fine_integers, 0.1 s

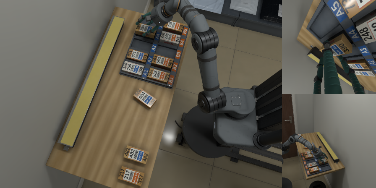R 581 -397 9, 55 -11 -83, -81 16 -56, 68. Camera 516 374 1028, 3 -34 -94, -99 -10 0
58083,-39705,880,-17042,20791,-6416,6767

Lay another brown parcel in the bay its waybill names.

58073,-39806,383,-17095,20774,-6468,6551
